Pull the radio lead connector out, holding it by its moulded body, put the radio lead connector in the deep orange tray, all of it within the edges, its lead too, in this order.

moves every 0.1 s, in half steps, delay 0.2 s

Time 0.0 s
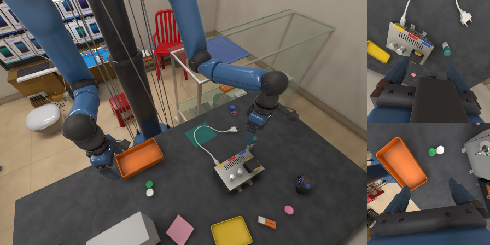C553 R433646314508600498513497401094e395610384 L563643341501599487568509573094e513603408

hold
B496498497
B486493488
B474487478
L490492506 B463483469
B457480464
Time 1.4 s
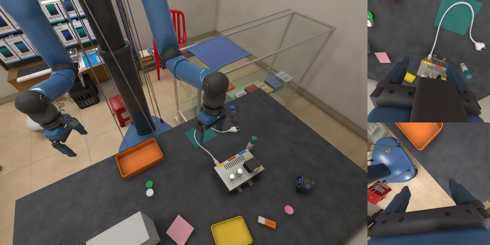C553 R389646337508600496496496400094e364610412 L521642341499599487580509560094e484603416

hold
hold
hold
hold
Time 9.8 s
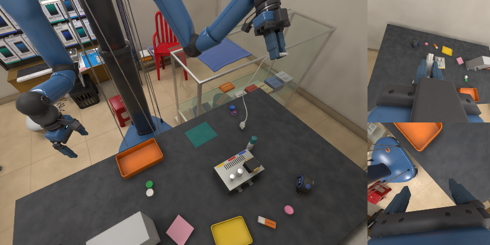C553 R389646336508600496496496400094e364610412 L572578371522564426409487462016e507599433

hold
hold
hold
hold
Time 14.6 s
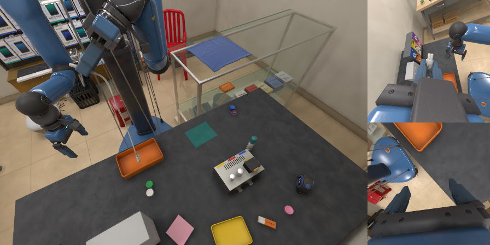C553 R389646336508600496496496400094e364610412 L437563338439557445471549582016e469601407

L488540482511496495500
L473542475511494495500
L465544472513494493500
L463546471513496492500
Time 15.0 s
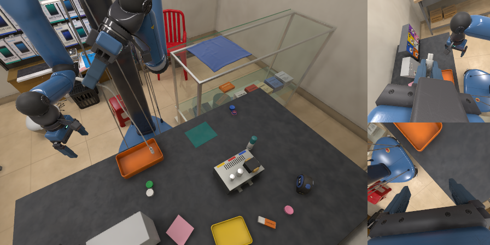C553 R389646336507600496496496400094e364610412 L436571335441562447470544585016e468602408

L469552474514498486500
L474560479516500482500
L480564485517502478500
L485568490515504476500
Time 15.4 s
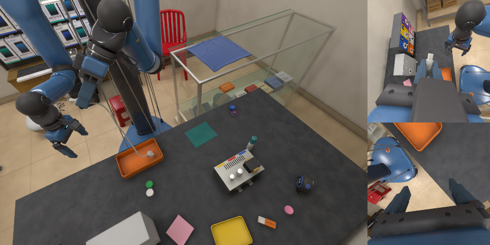C553 R389646336507600496496496400094e364610412 L428584328450574455473536589016e462601407

L492570497513508477500
L502570504509512479500
L511568511502518480500
L518568516498522480500
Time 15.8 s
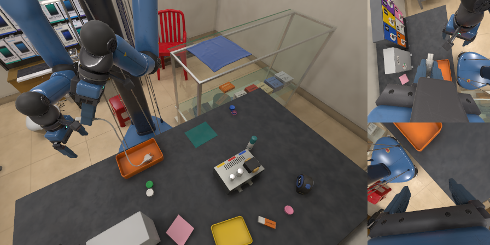C553 R389646336508600496496497400094e364610412 L426599327461585465484531594016e459601408

L527570523496524479500
L533570528496528479500
L537570529496530479500
L537572527496528481500
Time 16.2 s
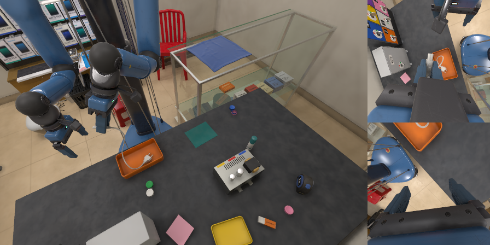C553 R389646336508600496496497400094e364610412 L431615332469590470507533594016e460605416

L535576524494524485500
L534578522493522487500
L532580520493520489500
L528582517495518489500
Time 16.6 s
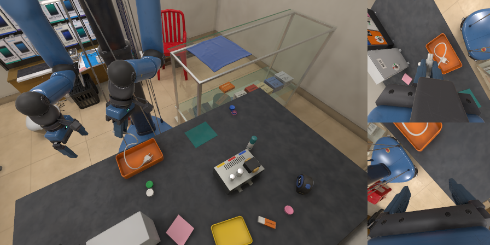C553 R389646336508600496496497400094e364610412 L439632337474593473530534589016e463608427

L520580517495516491500
L514574516495512493500
L508570517497508494500
L502566518497506494500
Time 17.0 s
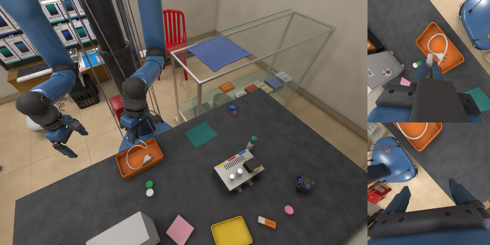C553 R389646336508600496496497400094e364610412 L444650341477593472543535583016e464610435

L496560520497504496500
L492554519
L490546513498502500500
L493540509498502498500
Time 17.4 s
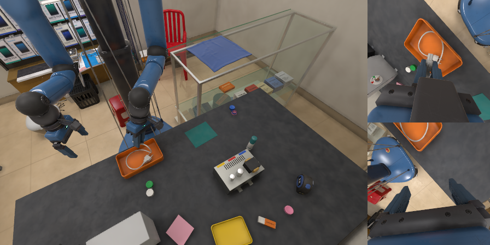C553 R389646336508600496496497400094e364610412 L444662344479594472547535581016e465610440

L496534503
L498528498
L499526492
L499526488500498500500
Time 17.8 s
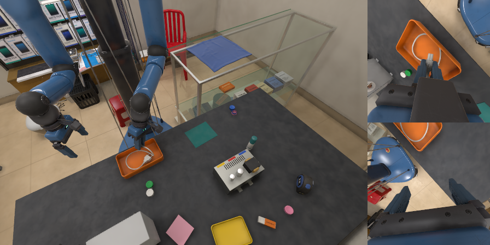C553 R389646336508600496496496400094e364610412 L442671346480594471548535581016e465610442

L497530488500496500500
L495534487500496500500
L493528487500496500500
L492520487500496502500
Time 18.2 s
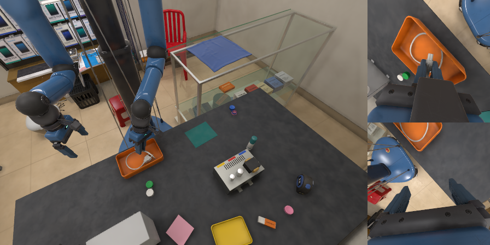C553 R389646336508600496496496400094e364610412 L442679343480594471546535582016e464610438

L495510493
L498502498
hold
hold
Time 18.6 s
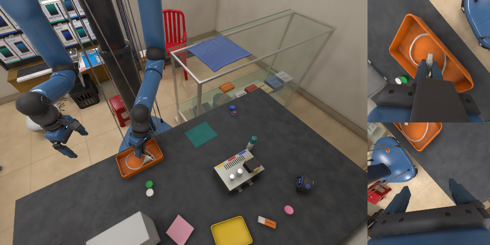C553 R389646336508600496496497400094e364610412 L440681341480593470544536582016e464610436

L496506502
L492514501
L490516503
L492514503500500500514
L496508502
hold
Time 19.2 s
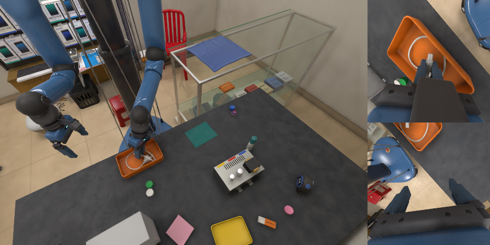C553 R389646336508600496496497400094e364610412 L439684341480593470544536582016e463610435

hold
hold
hold
L498498502
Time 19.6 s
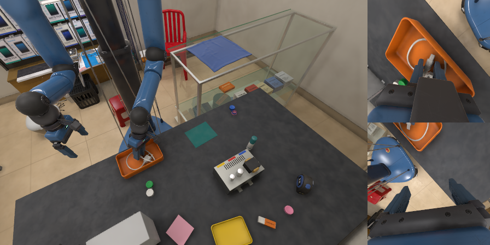C553 R389646336508600496496496400094e364610412 L438685341480593470544536582030e463610435

L498490502
L500478500
L500460500
L502442500500500500509
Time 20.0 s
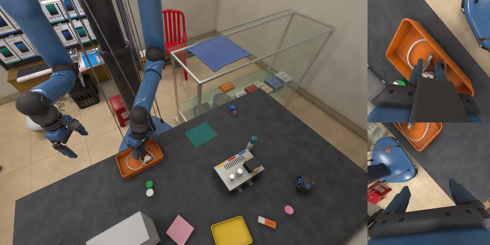C553 R389646336508600496496497400094e364610412 L438684341480593470544536582030e463610435

L507430505
L515424512500500500533
L526420521
L535416528500500500540
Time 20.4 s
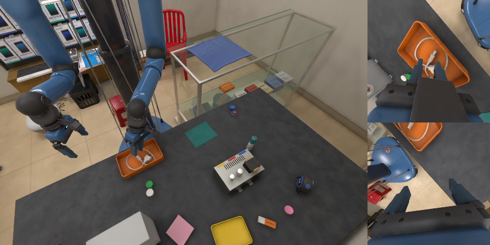C553 R389646336508600496496497400094e364610412 L439670342480593470544536582030e464610439

L538416533502500500540
L537422531502500500539
L529444524
L518464514
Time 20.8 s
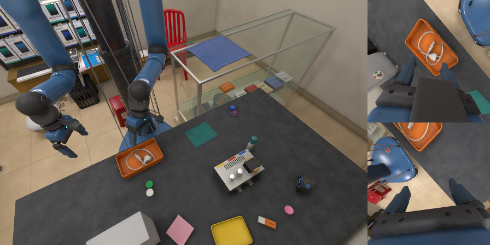C553 R389646336508600496496497400094e364610412 L447652348480593470544536582077e465610445

L509482507
hold
hold
hold
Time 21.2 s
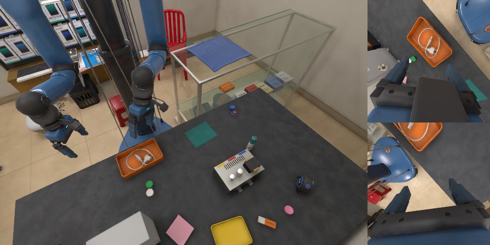C553 R389646336508600496496497400094e364610412 L450645351480593470544536582094e465610446

hold
hold
hold
hold
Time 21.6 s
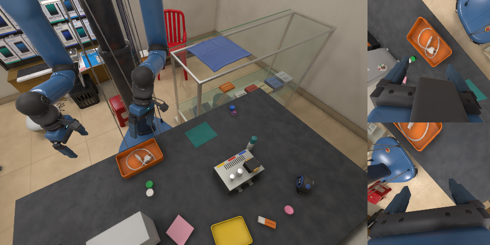C553 R389646336508600496496496400094e364610412 L450645351480593471544535582094e465610446

hold
hold
hold
hold
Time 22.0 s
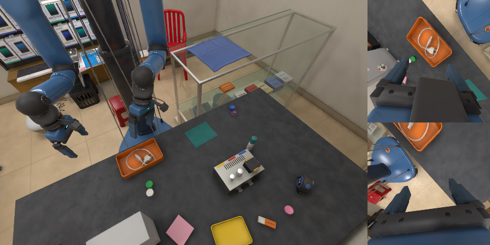C553 R389646336508600496496497400094e364610412 L450645351480593471544535582094e465610446

done
